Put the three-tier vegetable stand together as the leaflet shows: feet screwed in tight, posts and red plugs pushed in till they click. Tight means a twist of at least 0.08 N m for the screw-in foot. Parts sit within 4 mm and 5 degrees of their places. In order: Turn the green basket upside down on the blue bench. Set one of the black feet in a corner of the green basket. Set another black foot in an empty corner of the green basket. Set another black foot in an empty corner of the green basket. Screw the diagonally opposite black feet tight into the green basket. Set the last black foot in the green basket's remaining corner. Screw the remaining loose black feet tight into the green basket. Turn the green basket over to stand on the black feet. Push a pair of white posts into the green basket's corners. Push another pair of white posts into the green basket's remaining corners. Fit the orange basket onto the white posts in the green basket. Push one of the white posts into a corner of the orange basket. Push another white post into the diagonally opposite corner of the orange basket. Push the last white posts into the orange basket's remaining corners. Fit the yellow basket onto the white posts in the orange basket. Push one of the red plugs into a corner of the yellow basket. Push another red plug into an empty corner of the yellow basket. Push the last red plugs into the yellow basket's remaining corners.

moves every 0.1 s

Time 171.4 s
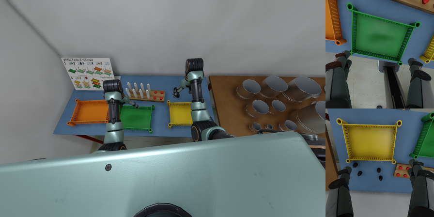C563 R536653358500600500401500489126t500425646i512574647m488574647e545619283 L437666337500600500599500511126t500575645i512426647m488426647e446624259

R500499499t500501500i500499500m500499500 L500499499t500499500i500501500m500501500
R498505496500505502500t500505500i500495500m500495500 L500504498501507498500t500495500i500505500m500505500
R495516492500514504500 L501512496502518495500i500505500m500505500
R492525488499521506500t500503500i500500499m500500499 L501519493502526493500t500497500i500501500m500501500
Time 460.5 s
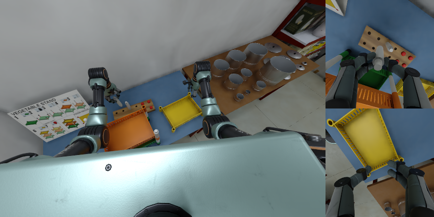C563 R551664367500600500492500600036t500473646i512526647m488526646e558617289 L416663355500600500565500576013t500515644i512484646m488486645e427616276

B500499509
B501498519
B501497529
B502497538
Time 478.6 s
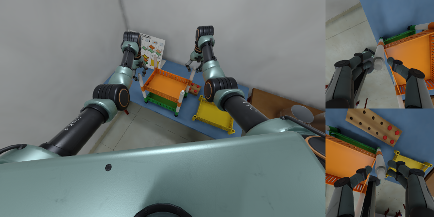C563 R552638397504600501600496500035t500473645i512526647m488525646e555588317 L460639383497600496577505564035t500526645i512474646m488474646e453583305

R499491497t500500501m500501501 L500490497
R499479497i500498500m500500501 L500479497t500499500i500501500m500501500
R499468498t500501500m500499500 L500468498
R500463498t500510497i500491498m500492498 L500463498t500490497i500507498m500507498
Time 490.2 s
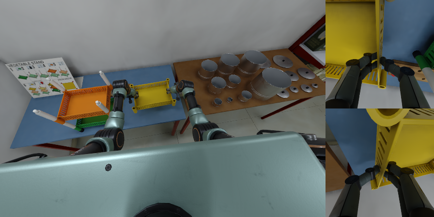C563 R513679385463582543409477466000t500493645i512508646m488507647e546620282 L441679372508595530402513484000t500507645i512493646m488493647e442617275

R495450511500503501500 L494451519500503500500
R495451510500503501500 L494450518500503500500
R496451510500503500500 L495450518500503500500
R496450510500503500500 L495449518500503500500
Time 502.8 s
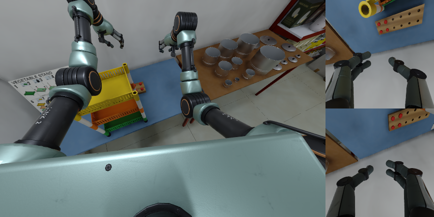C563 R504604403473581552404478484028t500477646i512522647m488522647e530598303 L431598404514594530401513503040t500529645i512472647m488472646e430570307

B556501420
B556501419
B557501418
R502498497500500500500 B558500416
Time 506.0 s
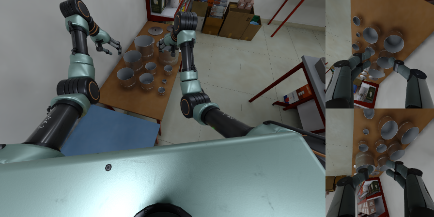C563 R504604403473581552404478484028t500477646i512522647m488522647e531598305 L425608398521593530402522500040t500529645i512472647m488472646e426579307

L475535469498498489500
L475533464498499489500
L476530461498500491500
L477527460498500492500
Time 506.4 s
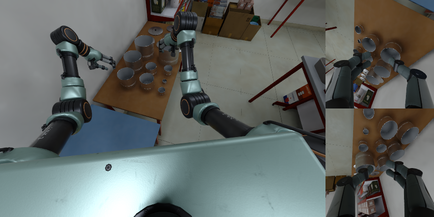C563 R504604403473581552404478484028t500477646i512522647m488522647e532598305 L415622383534590528407536498040t500529645i512472647m488472646e414594295

L478526458497500493500
L479525457497501495500
L481523457497501496500
L482524456497501497500
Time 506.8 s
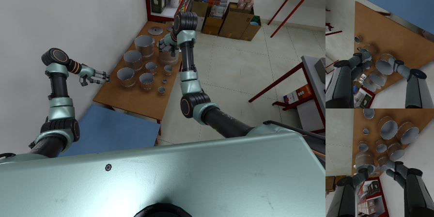C563 R504604403473581552404478484028t500477646i512522647m488522647e532598305 L407632367541588524409542497040t500529645i512472647m488472646e402604279

L482524456496500498500
L483525456496499499500
L483525456496499500500
L484525456495499500500
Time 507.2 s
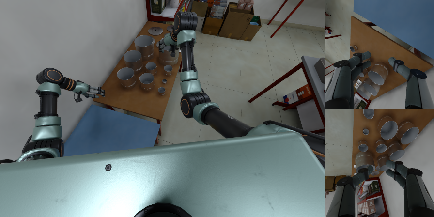C563 R504604403473581552404478484028t500477646i512522647m488522647e532598305 L398645346542589519410543493040t500529645i512472647m488472646e392607260

L484525457495498501500
L484527456495497502500
L485526457495496503500
L485527457495496504500
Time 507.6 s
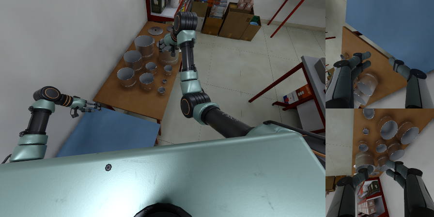C563 R504604403473581552404478484028t500477646i512522647m488522647e532598306 L391657327538592514409540486040t500529645i512472647m488472646e383605242

L484526458495496505500
L483527457495496506500
L483526457496496506500
L483525458497496506500
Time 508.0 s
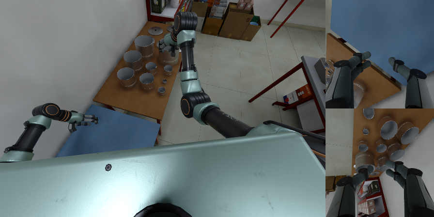C563 R504604403473581552404478484028t500477646i512522647m488522647e532598306 L383669309529595510407530478040t500529645i512472647m488472646e377598227

L482526457497496507500
L482524457497496507500
L482523456497496507500
L482522456497497508500
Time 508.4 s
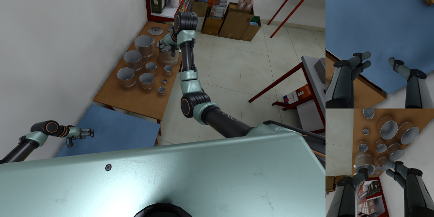C563 R504604403473581552404478484028t500477646i512522647m488522647e532598306 L374681290518598507406520471040t500529645i512472647m488472646e372588217

L483521454497498508500
L484519454498499507500
L484517453499499507500
L485515451499500507500
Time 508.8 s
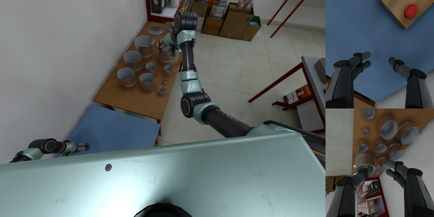C563 R504604403473581552404478484028t500477646i512522647m488522647e532598306 L367690270507600505405509469040t500529645i512472647m488472646e369577211

L488513450498501506500
L490511449498501505500
L492509450498501503500
L494507453498500502500
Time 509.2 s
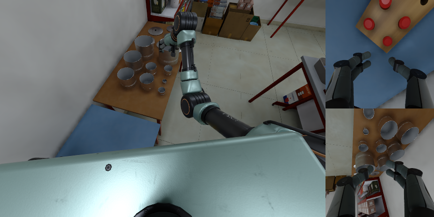C563 R504604403473581552404478484028t500477646i512522647m488522647e532598306 L362695249502600502405502470040t500529645i512472647m488472646e366568208

L496504462498500502500
L498501474
L500500486499500501500
L500500494
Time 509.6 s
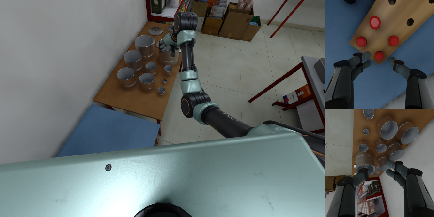C563 R504604403473581552404478484028t500477646i512522647m488522647e532598306 L361696239500600501405500470040t500529645i512472647m488472646e366564208

L501499498
hold
hold
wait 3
L502498501
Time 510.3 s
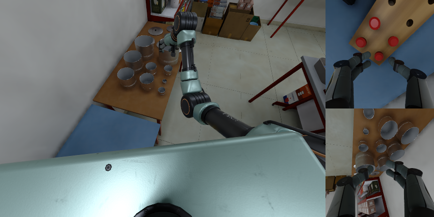C563 R504604403473581552404478484028t500477646i512522647m488522647e532598306 L361696239500600500405500470040t500529645i512472647m488472646e366565207

hold
hold
L501499499
hold
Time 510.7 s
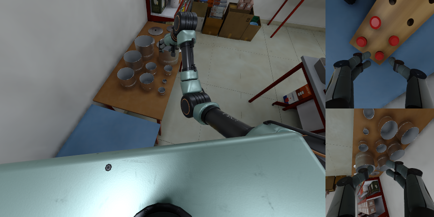C563 R504604403473581552404478484028t500477646i512522647m488522647e532598306 L361696240500600500405500470040t500529645i512472647m488472646e366565207

L499503501
L497511506
L498516507
L500516503
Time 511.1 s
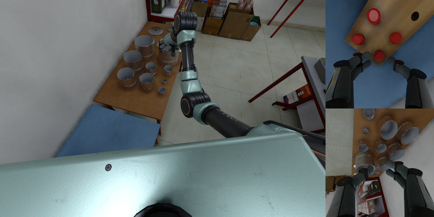C563 R504604403473581552404478484028t500477646i512522647m488522647e532598306 L360702242500600500405500470040t500529645i512472647m488472646e371574201

L501514500t500492500i500508500m500508500
L501511500t500489500i500512500m500512500
L501508500500500500500t500489500i500512500m500512500
L501503499t500497499i500503499m500502499
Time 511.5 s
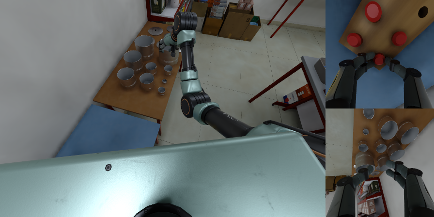C563 R504604403473581552404478484028t500477646i512522647m488522647e532598306 L360706242500600500405500470021t500520645i512481647m488482647e377583199

Lt500488496i500509497m500508497
Lt500476489i500518493m500516493
Lt500470484i500524490m500523490
Li500524489
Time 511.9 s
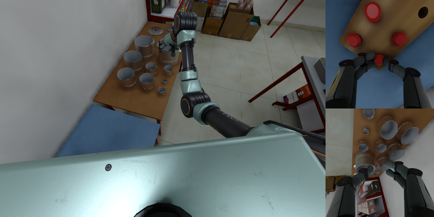C563 R504604403473581552404478484028t500477646i512522647m488522647e532597306 L360706242500600500405500470017t500516644i512482646m488484645e377583199

Li500525489m500523490
R504504496499498499500t500494500i500506500m500506500 L501494499
R508514491496494496500 L500483499
R512525485493490492500 L502473504
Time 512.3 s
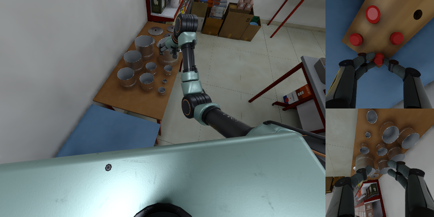C563 R505607402473583548404480481036t500473646i512526647m488526647e533598306 L360703242500600500405500470016t500516644i512482646m488484645e374578200

R516533481490486490500 L506469514499500499500
R518540477489483489500 L512471526498500497500
R519543476488482488500 L518476539498500496500
R518541477488483488500 L521479544498500495500
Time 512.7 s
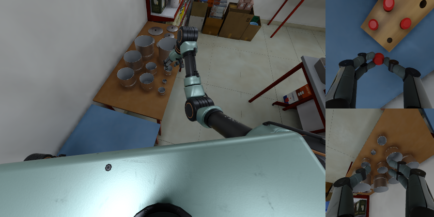C563 R513626391480595526410492458040t500471646i512528647m488528647e537602304 L365691255504600498405503470016t500516644i512482646m488484645e364565212

R519541476488483487500 L523478544499500494500
R518540475489483488500 L525476541500501493500
R517538476489484488500 L526473539500502493500
R514533480491487490500 L526470539501503493500
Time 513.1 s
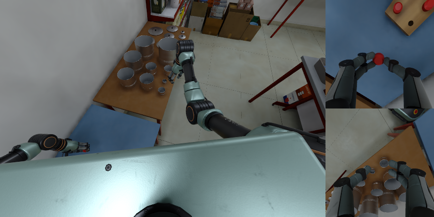C563 R521644381494600506422499437040t500471646i512528647m488528647e539605301 L376680274514599497405513472016t500516644i512482646m488484645e364569216

R511525485493490493500 L526469538501503493500
R507516491495493495500 L525468537502503494500
R504506496 L526466535503504494500
L525465533504504493500
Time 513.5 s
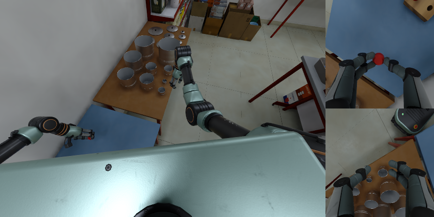C563 R523650377500600500428500431040t500471646i512528647m488528647e538606300 L386668288522598498405521477016t500516644i512482646m488484645e365573219

L525464533505504493500
L524463532505504494500
L524463533506504494500
L523463532507504493500
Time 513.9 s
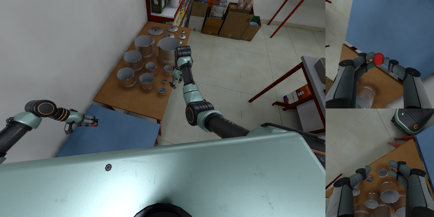C563 R523650377500600500427500431040t500471646i512528647m488528647e538606300 L398650305533594505407533486016t500516644i512482646m488484645e367580224

L523462531508504494500
L522461532509503494500
L522461533510503493500
L522461533511503493500
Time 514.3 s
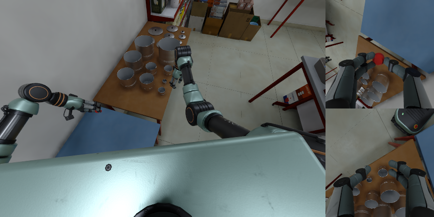C563 R523650377500600500427500431040t500471646i512528647m488528647e538606300 L406635319541590514410542495016t500516644i512482646m488484645e370588232

L521463532511502494500
L520462532511501494500
L520461532512501493500
L521461532512501493500
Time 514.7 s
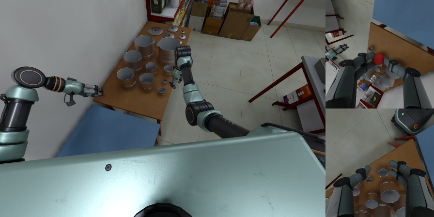C563 R523650377500600500427500431040t500471646i512528647m488528647e538606300 L415619333550582527414551505016t500516644i512482646m488484645e375596242

L520462532512500493500
L520461532512500492500
L520460531512500492500
L520460530511499492500
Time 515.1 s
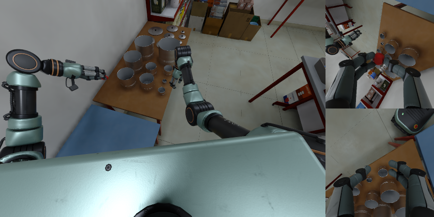C563 R523650377500600500427500431040t500471646i512528647m488528647e538606300 L424599350560568542421559516016t500516644i512482646m488484645e383601256

L521459530511499492500t500473486i500526489m500524489
L520459529511499492500
L521459529511499491500
L521458528510499491500
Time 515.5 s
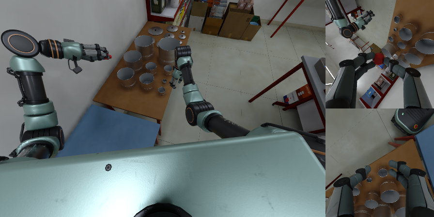C563 R523650377500600500427500431040t500471646i512528647m488528647e538606300 L433582363567553552429566525016t500516644i512482646m488484645e392602270

L521458526510499492500
L522456526510499491500
L522457525509499491500
L523456525508499492500
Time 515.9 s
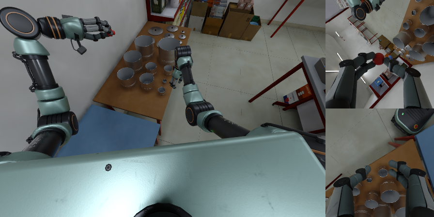C563 R523650377500600500427500431040t500471646i512528647m488528647e538606300 L442563376572536559437571533016t500516644i512482646m488484645e402599284

L524457524508499492500
L525457523507499493500
L525456521506500494500
L525455519506500494500
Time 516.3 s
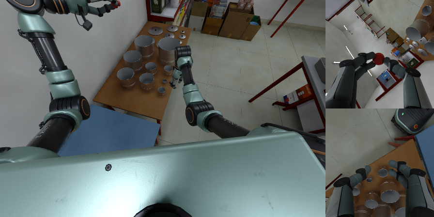C563 R523650377500600500427500431040t500471646i512528647m488528647e538606299 L451546385575524561444573539016t500516644i512482646m488484645e413591297

L525457518506500495500
L522463515504500496500
L517472510503499497500
L510483505
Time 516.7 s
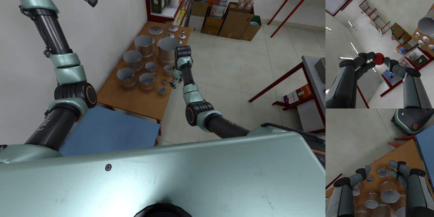C563 R523650377500600500427500431040t500471646i512528647m488528647e538606299 L460530392576516563449574544016t500516644i512482646m488484645e422582305

L504492501
hold
hold
hold
hold
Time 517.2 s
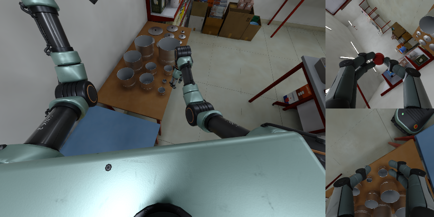C563 R523650377500600500427500431040t500471646i512528647m488528647e538606299 L461529393576515563449574544016t500516644i512482646m488484645e424581306

hold
R501499499 L500499498
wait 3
B499500504
L501499498 B497500514
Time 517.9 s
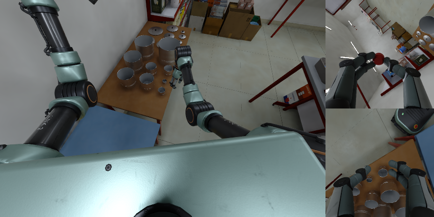C563 R523650377500600500427500431040t500471646i512528647m488528647e538606299 L461529393576515563449574544016t500516644i512482646m488484645e423581305

B494501529
B491501545
R498498497 B488501557
B487502564
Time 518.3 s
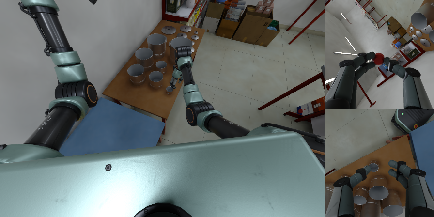C563 R523650376499600500427500431040t500471646i512528647m488528647e536606299 L461529392576515563449573544016t500516644i512482646m488484645e421581302

L499499497 B486502569
B485502572
B486501569
B488501561
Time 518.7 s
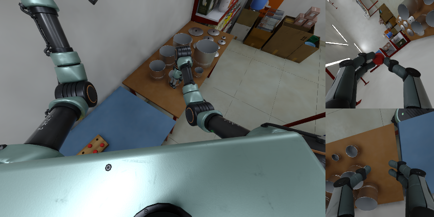C563 R523650377500600500427500431040t500471646i512528647m488528647e539606299 L461529393576515563449574544016t500516644i512482646m488484645e424581306

B489501552
Lt500474487 B492501539
B496500523
B498500511
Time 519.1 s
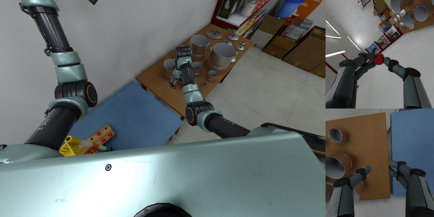C563 R523650377500600500427500431040t500471646i512528647m488528647e538606300 L461529393576515563449574544016t500516644i512482646m488484645e423581306

B498502511
B496503523
B493504539
B491506553
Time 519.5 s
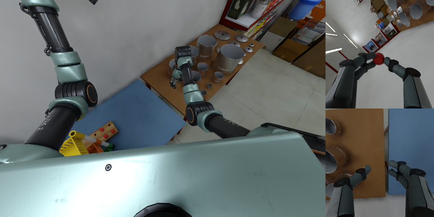C563 R523651376499600500427499431040t500471646i512528647m488528647e535606298 L461529393576516563448574544016t500517644i512482646m488484645e420581302

B489507562
B488508567
B487508571
B488507568
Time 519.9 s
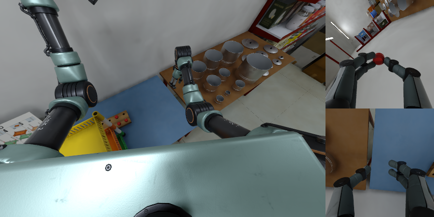C563 R523650377500600500427500431040t500471646i512528647m488528647e536606300 L461529392576515563449574544016t500517644i512482646m488484645e421581303

B488507565
B490506556
B492505545
B495503530
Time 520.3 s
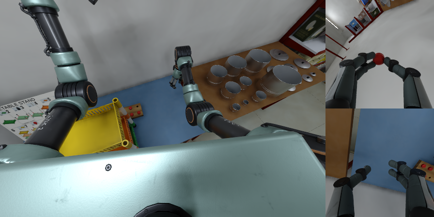C563 R523650377500600500427500431040t500471646i512528647m488528647e539606300 L461529393576515563449574544016t500517644i512482646m488484645e424581306

B498502514
B499501508
B498503517
B497506532
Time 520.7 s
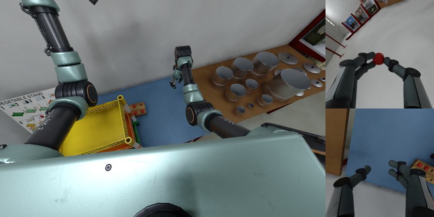C563 R523651377500600500427500431040t500471646i512528647m488528647e537606299 L461529393576515563449574544016t500517644i512482646m488484645e422581305

B495508547
B494510558
B493512565
B492513571
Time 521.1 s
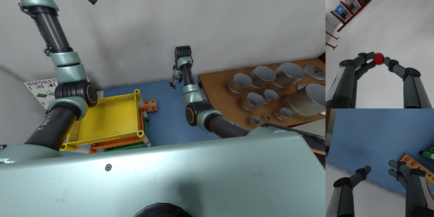C563 R523650377500600500427500431040t500471646i512528647m488528647e538606299 L461529392576515563449574544016t500517644i512482646m488484645e423581305

B492513570
B492512567
B493510559
B494508550
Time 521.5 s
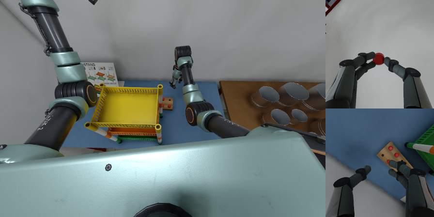C563 R523650377500600500427500431040t500471646i512528647m488528647e537606300 L461529393576515563449574544016t500517644i512482646m488484645e422581304

B496506538
B498504522
hold
hold
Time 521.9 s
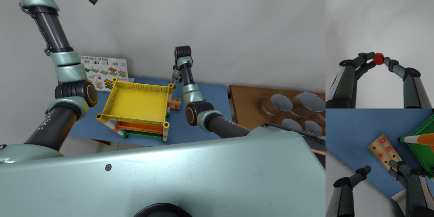C563 R524650377500600500427500431040t500471646i512528647m488528647e539606300 L461529393576515563449574544016t500517644i512482646m488484645e424581306

hold
hold
hold
hold
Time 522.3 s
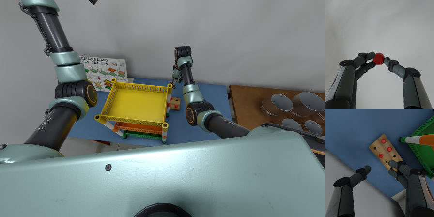C563 R523650377500600500427500431040t500471646i512528647m488528647e538606299 L461529393576515563449574544016t500517644i512482646m488484645e423581306

hold
hold
hold
hold
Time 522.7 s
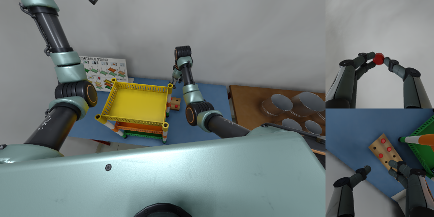C563 R523650377500600500427500431040t500471646i512528647m488528647e538606299 L461529393576515563449574544016t500517644i512482646m488484645e423581306

R503511495
R505525491
R507538488500501500500
R508546487
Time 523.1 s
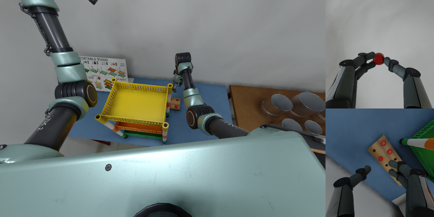C563 R525660374500600500427500432040t500471646i512528647m488528647e540610296 L461529393576515563449574544016t500517644i512482646m488484645e423581306

R509552485500501500500
R509552485
R509550485501501500500
R508547486
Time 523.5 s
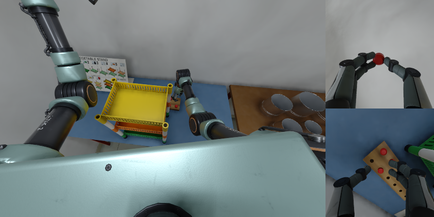C563 R529683368500600500426500433040t500471646i512528647m488528647e543614290 L461529393576515563449574544016t500517644i512482646m488484645e423581306

R506535489500501500500
R505524492
R503512495
R501504497
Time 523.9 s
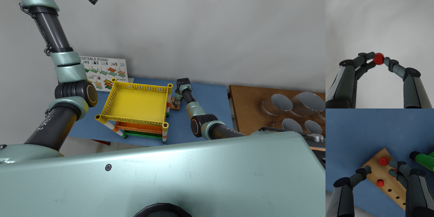C563 R531695365500600500425500433040t500471646i512528647m488528647e544615289 L461529393576515563449574544016t500517644i512482646m488484645e423581306

hold
hold
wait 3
R499498499
hold
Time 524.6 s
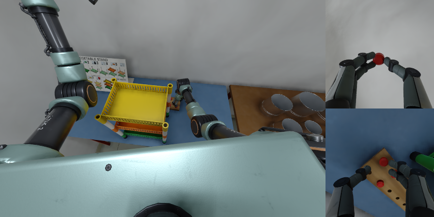C563 R531695365500600500425500433040t500471646i512528647m488528647e544615289 L461529393576515563449574544016t500517644i512482646m488484645e423581306

hold
hold
R496509496
R492519494
